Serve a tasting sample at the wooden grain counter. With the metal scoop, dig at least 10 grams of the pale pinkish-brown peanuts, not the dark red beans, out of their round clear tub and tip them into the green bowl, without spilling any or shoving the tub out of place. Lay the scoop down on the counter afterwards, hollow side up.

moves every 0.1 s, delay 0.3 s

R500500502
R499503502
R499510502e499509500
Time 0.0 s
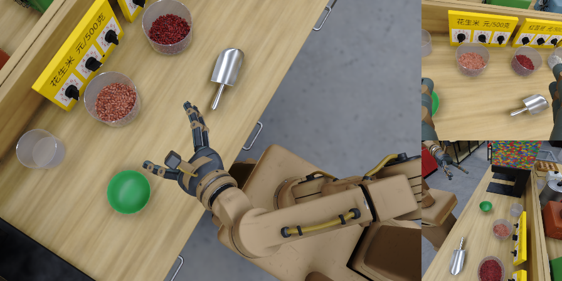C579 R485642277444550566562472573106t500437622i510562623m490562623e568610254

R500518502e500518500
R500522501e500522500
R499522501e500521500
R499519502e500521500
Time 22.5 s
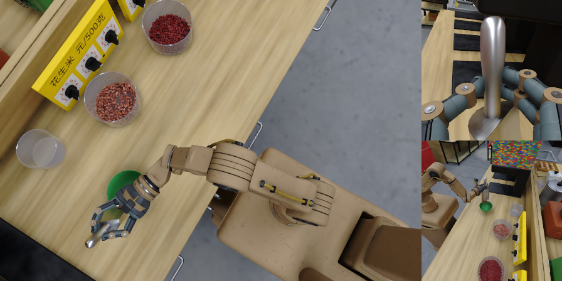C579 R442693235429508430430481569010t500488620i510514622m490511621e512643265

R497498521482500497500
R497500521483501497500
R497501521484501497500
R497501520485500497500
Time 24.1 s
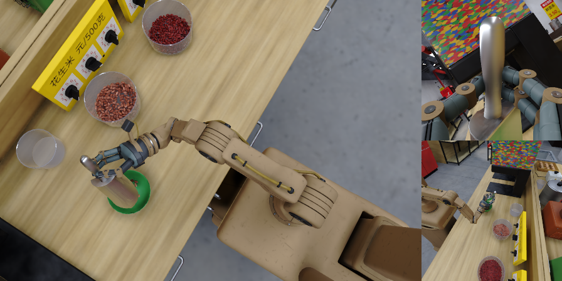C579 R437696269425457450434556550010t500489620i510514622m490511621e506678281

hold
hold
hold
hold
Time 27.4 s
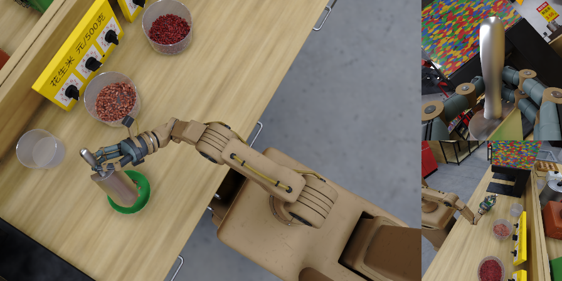C579 R435698273422458455439565545010t500489620i510514622m490511621e506679282

R487510516490503486500
R488511515490502486500
R490511515490503486500
R491512514489503486500
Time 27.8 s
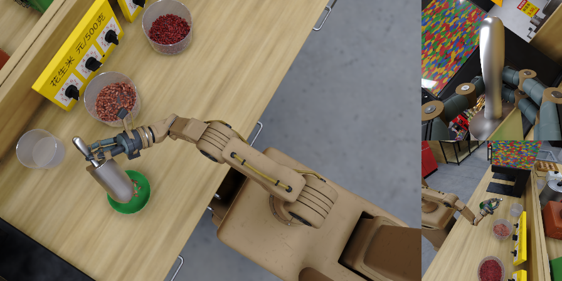C579 R429702280413467463454581536010t500489620i510514622m490511621e507680283

R491513513489503486500
R493514512490503486500
R494513512491502487500
R496511510492502488500
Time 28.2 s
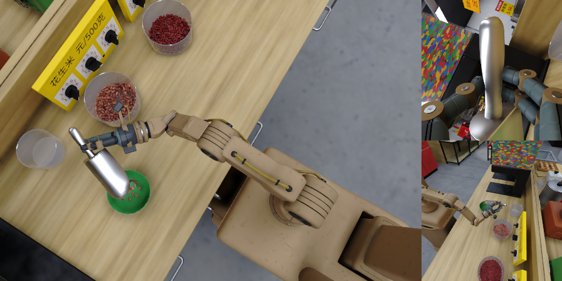C579 R425707285407478469470592524010t500489620i510514622m490511621e507680283

R497509507493502490500
R498505504
R500501502
hold
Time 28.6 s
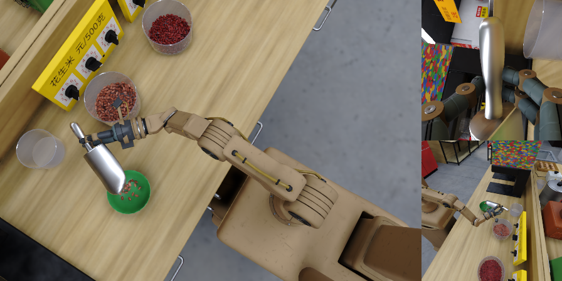C579 R422713290404493474490599511010t500489620i510514622m490511621e507679284

hold
hold
hold
hold
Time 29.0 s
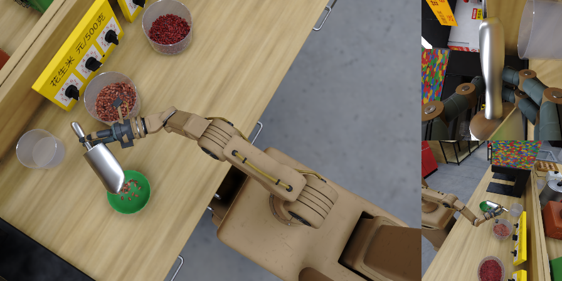C579 R422714290403494475491599510010t500489620i510514622m490511621e507680284

hold
hold
hold
hold
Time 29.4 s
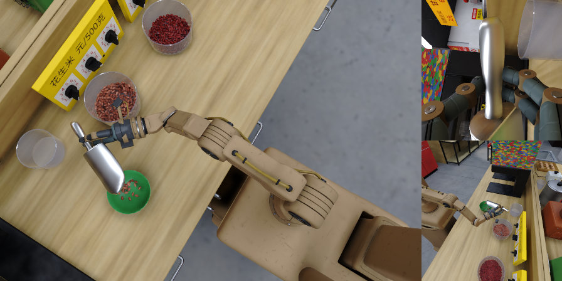C579 R422714290403494475491599510010t500489620i510514622m490511621e507679284

hold
hold
hold
hold
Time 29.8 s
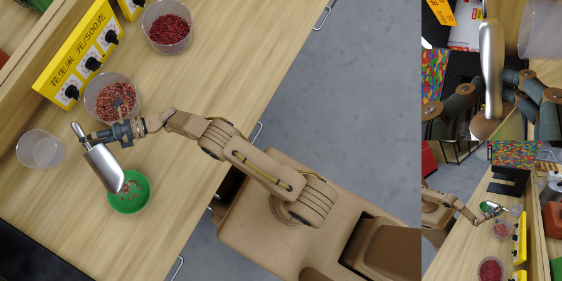C579 R422714290403494475491599510010t500489620i510514622m490511621e507679284

hold
hold
hold
hold
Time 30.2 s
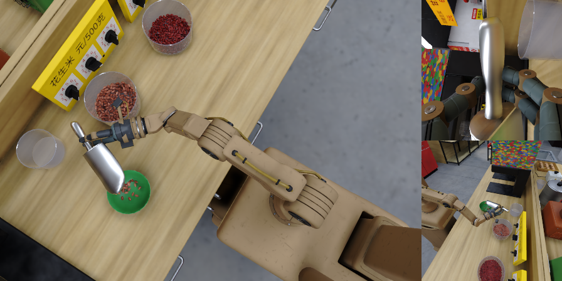C579 R422714290403494475491599510010t500489620i510514622m490511621e507679284

hold
hold
hold
hold
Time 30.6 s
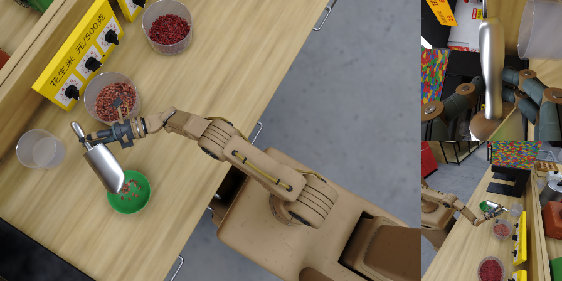C579 R422714290403494475491599510010t500489620i510514622m490511621e507679284

hold
hold
hold
hold
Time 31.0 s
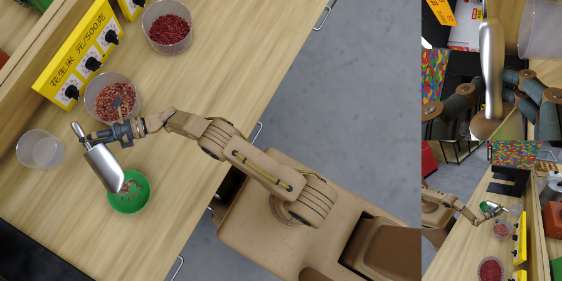C579 R422714290403494475491599510010t500489620i510514622m490511621e507679284

hold
hold
hold
hold
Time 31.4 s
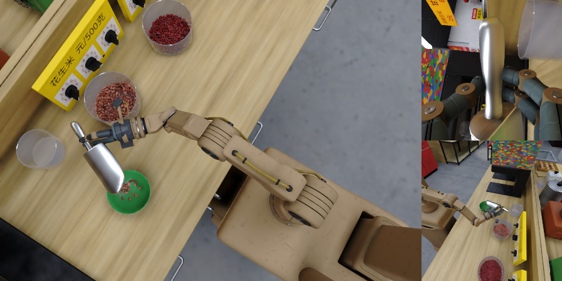C579 R422714290403494475491599510010t500489620i510514622m490511621e507679284

hold
hold
hold
hold
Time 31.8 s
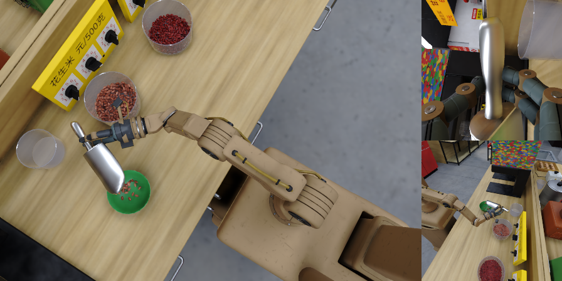C579 R422714290403494475491599510010t500489620i510514622m490511621e507679284

hold
hold
hold
hold
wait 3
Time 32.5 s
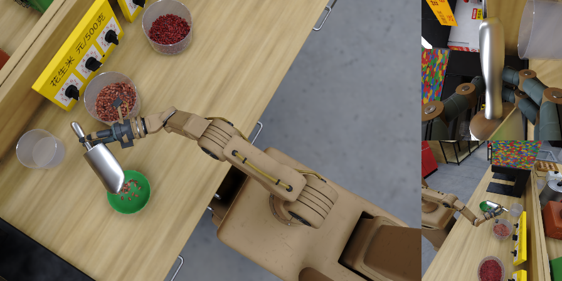C579 R422714290403494475491599510010t500489620i510514622m490511621e507679284

hold
hold
hold
hold
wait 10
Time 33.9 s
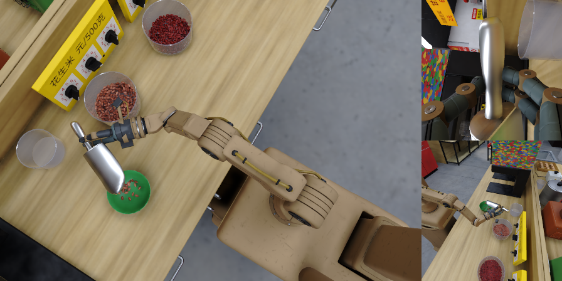C579 R422714290403494475491599510010t500489620i510514622m490511621e507679284

hold
hold
hold
hold
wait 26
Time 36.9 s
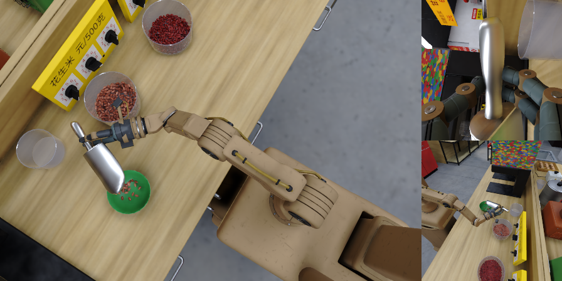C579 R422714290403494475491599510010t500489620i510514622m490511621e507679284

hold
hold
hold
hold
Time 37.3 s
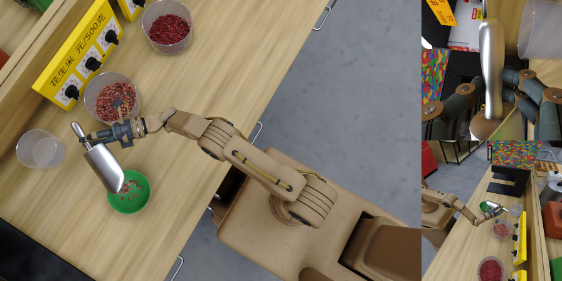C579 R422714290403494475491599510010t500489620i510514622m490511621e507679284

hold
hold
Ri500479491
hold
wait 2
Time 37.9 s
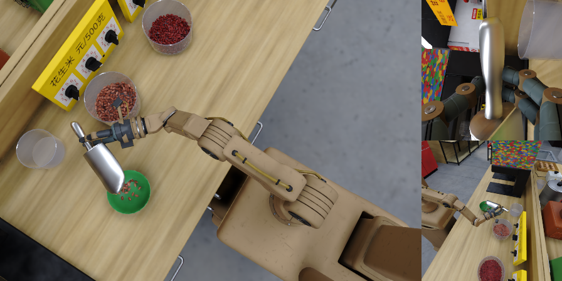C579 R422714290403494475491599510010t500489620i510514622m490511621e507679284

hold
hold
hold
hold
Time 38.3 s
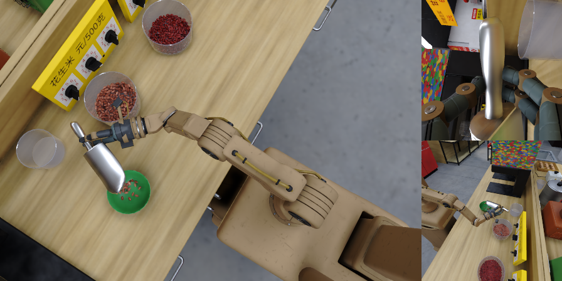C579 R422714290403494475491599510010t500489620i510515622m490511621e507679284

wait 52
Ri500478490
hold
hold
hold
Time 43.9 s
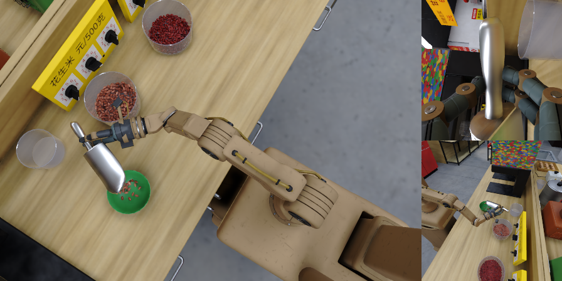C579 R422714290403494475491599510010t500489620i510515622m490511621e507679284

hold
hold
hold
hold
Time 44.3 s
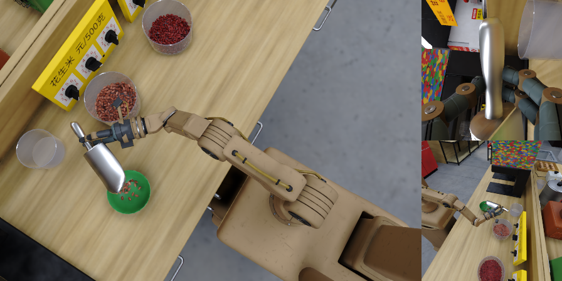C579 R422714290403494475491599510010t500489620i510515622m490511621e507679284

hold
hold
hold
hold
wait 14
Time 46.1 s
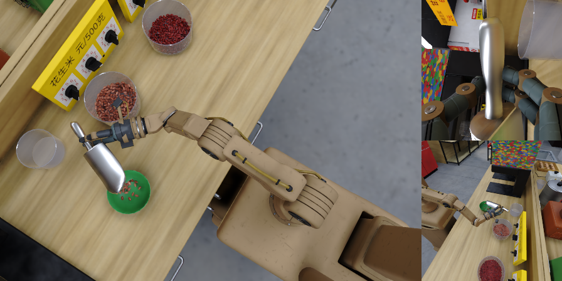C579 R422714290403494475491599510010t500489620i510515622m490511621e507679284

hold
hold
hold
hold
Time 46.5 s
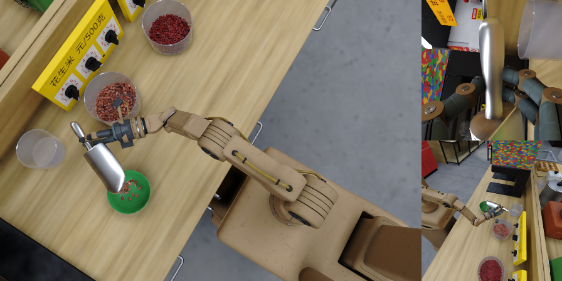C579 R422714290403494475491599510010t500489620i510515622m490511621e507679284

hold
hold
hold
hold
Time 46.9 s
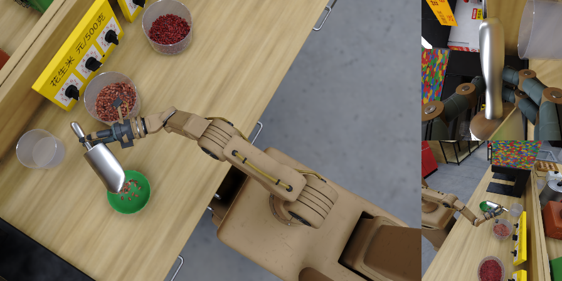C579 R422714290403494475491599510010t500489620i510515622m490511621e507679284

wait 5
R501493507504502501500
R501485513509504503500
R501480515513505504500
R501478516515506505500
R501477516515507506500
R502476515515507506500t500522488i500478489m500482491
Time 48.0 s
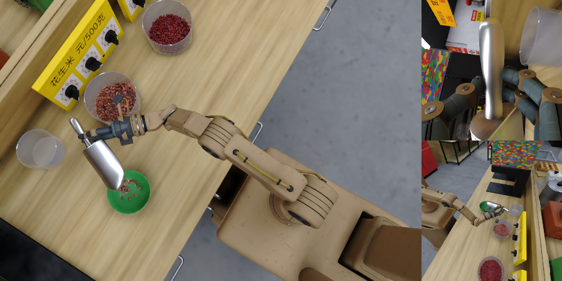C579 R422710294403493478489597520010t500489620i510515622m490511621e508675284

R502477514516507506500
R502478512516507506500
R503479511516507506500
R503481511516507506500
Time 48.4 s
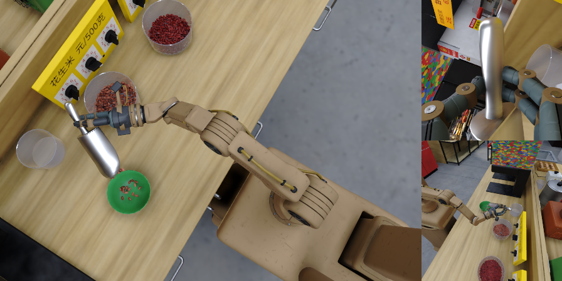C579 R422700300401490486485589544010t500489620i510514622m490511621e510668285

R502482510516507506500
R501483509516507506500
R502485508515507506500
R502485507515507506500
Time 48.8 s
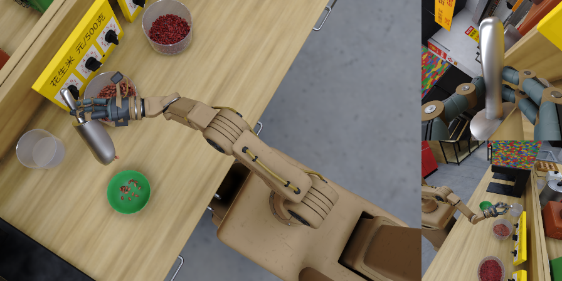C579 R423691305401484493484573566010t500489620i510514622m490511621e511664285

R501486505516506506500
R501488504516506506500
R501490503515507506500
R501493502514507506500
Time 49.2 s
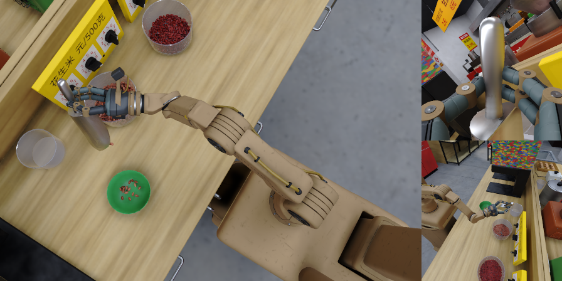C579 R424685308402478498486556582010t500489620i510515622m490511621e511662284

R500497502513505505500
R499500503511504504500
R499502504509504504500
R499505504508504503500
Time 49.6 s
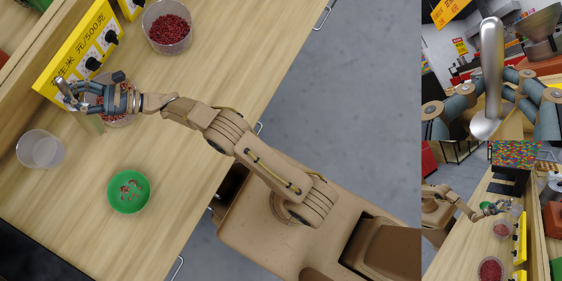C579 R424680309405470502491534594010t500489620i510515622m490511621e511663284

R499506503507503502500
R499505503506503503500
R499505503506503503500
R499505503505502502500
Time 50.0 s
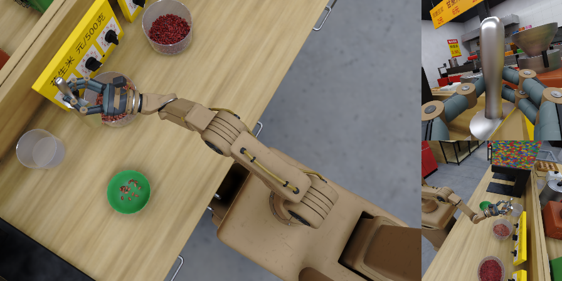C579 R423682310407464503496517598010t500489620i510515622m490511621e509668285

hold
hold
hold
hold
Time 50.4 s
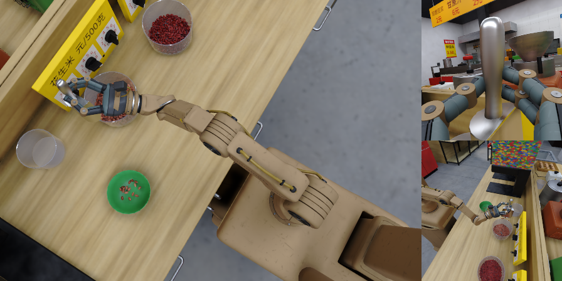C579 R422684311408461503499509600010t500489620i510515622m490511621e509673285

hold
hold
hold
R503501503
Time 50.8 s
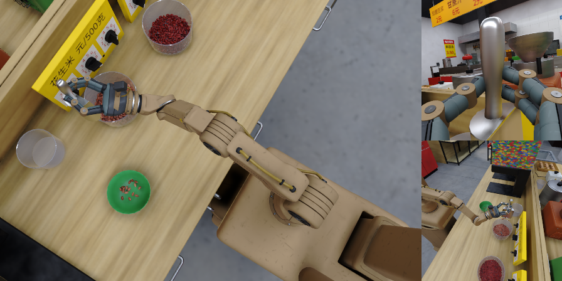C579 R422684311408461503499509600010t500489620i510515622m490511621e509673285

R504501505
R503501504501500500500
hold
hold
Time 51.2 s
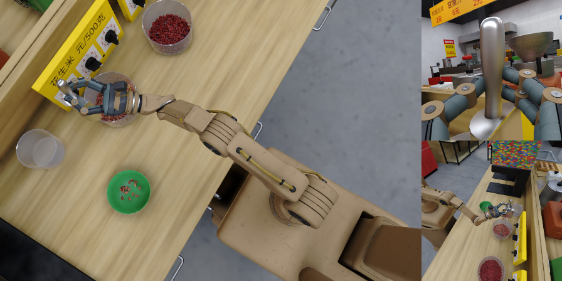C579 R423684312408461503499509600010t500489620i510515622m490511621e509673285

hold
hold
hold
hold
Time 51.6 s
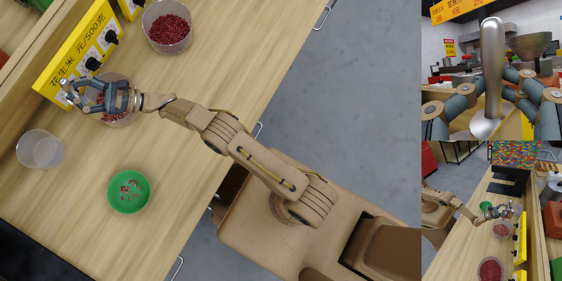C579 R423684312408461502499508600010t500489620i510515622m490511621e509673286

R502499501
hold
hold
hold
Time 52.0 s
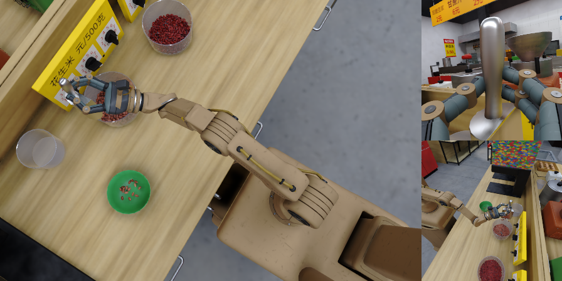C579 R423684312408461502499508600010t500489620i510515622m490511621e509673286

hold
R501501501
hold
hold
Ri500477488
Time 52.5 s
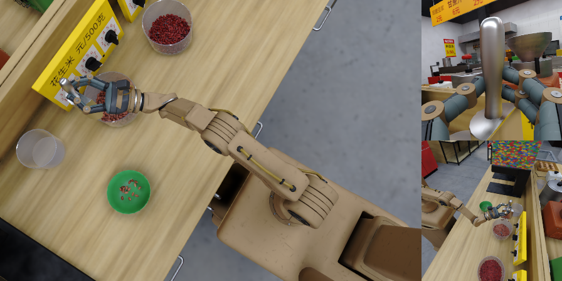C579 R424684312408461502499508600010t500489620i510515622m490511621e509673286

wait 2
R500500501
hold
R501500501
R501500501
hold
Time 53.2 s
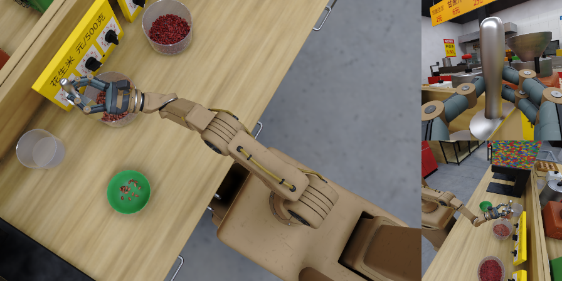C579 R424685312408461502499508600010t500489620i510514622m490511621e509674286

hold
hold
R500500500
hold
R500500500
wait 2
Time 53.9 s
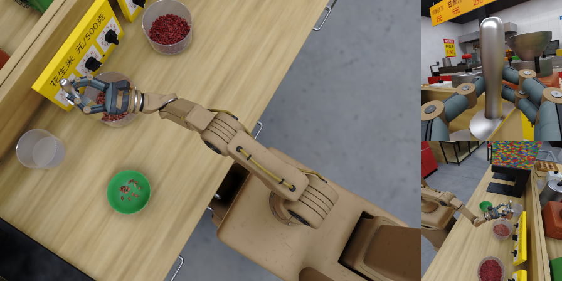C579 R423685312408461502499508600010t500489620i510514622m490511621e509674286

hold
hold
R501500501
R501501501
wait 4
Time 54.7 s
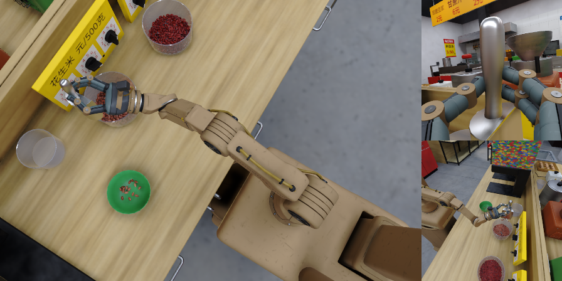C579 R423685312408461502499508600010t500489620i510514622m490511621e509674286

hold
hold
hold
hold
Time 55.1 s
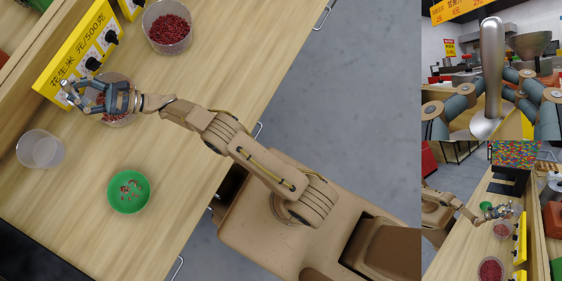C579 R423685312408461502499508600010t500489620i510514622m490511621e509674286

hold
hold
hold
hold
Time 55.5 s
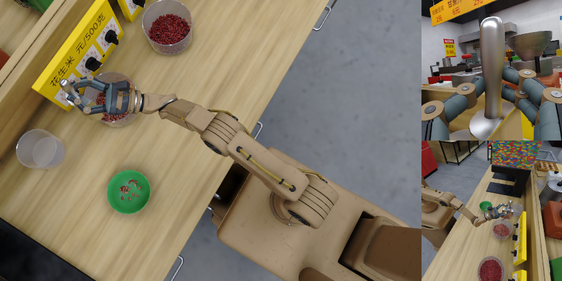C579 R423685312408461502499508600010t500489620i510514622m490511621e509674286

R500500501
R500499501
R500499500
R499499499
R499499499
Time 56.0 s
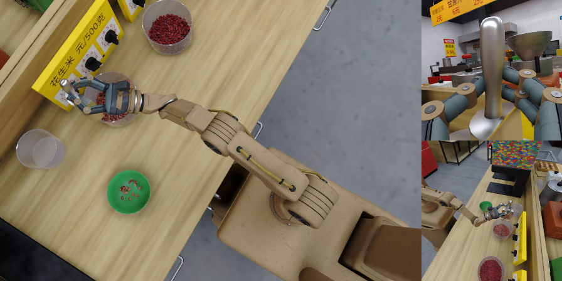C579 R423685312408461502499508600010t500489620i510514622m490511621e509674286

R499499499
hold
hold
R501500501
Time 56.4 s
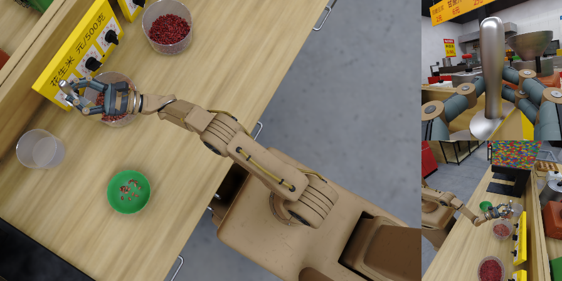C579 R423685312408461502499508600010t500489620i510514622m490511621e509674285

R501501501
R501501501
hold
hold
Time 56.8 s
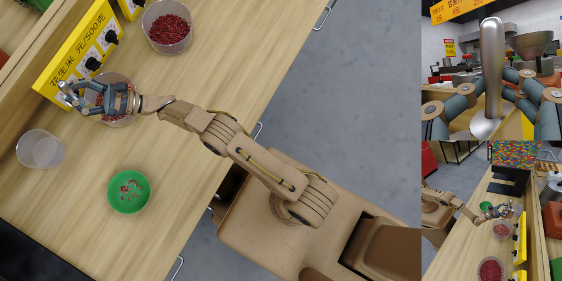C579 R423685311408461502499508600010t500489620i510514622m490511621e509674285

hold
hold
R501500501
R501501501
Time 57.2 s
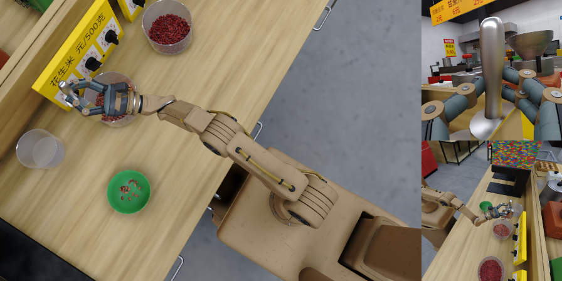C579 R423685311408461502499508600010t500489620i510514622m490511621e509675285

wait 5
R501500501m500483492
R501501501
hold
hold
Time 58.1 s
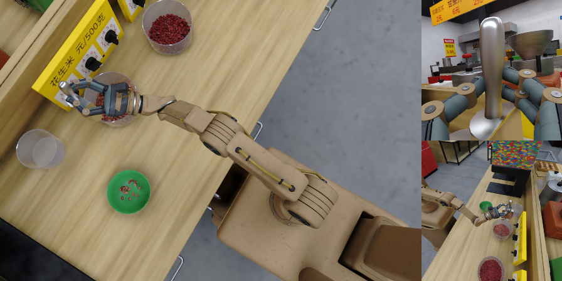C579 R423686311408461502499508600010t500489620i510514622m490511621e509675285

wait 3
R499500499
R498500498
R497501496
R496501495
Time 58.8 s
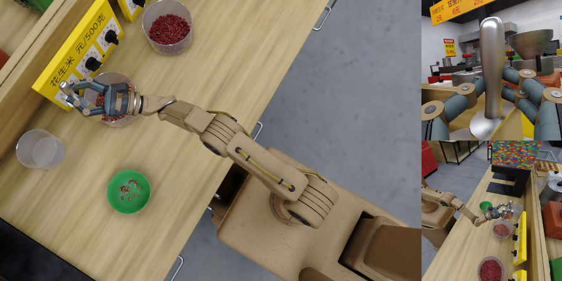C579 R423686311408461502499508600010t500489620i510514622m490511621e509675285

R495500495
R495499494
R496499495
R497498496
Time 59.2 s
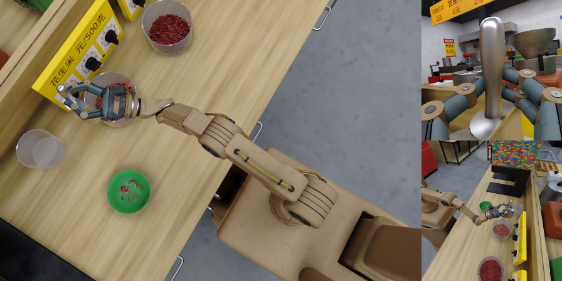C579 R421687309408461502499508600010t500489620i510514622m490511621e507676284

R498496497
R499493499
R501491501
R502491502
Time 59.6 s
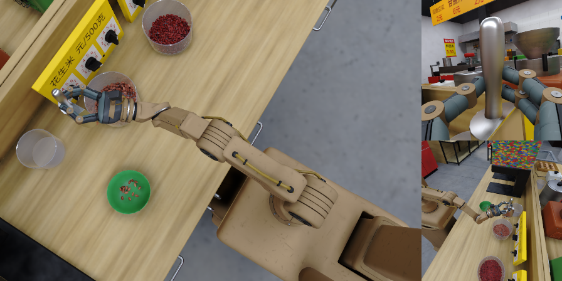C579 R419686307408461502499508600010t500489620i510514622m490511621e507676282

R502494502
hold
hold
R501498503504500498500
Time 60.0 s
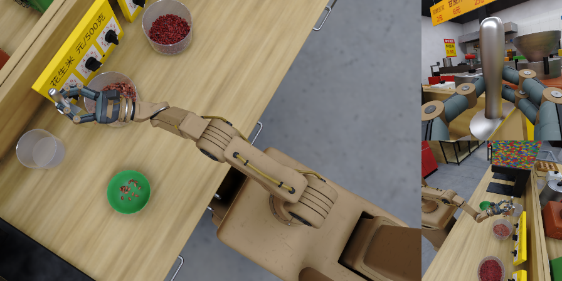C579 R419683307408461502499508600010t500489620i510514622m490511621e507673282

R501496505509499496500
R501495506513499495500
R501496505515499494500
R501499502516498493500
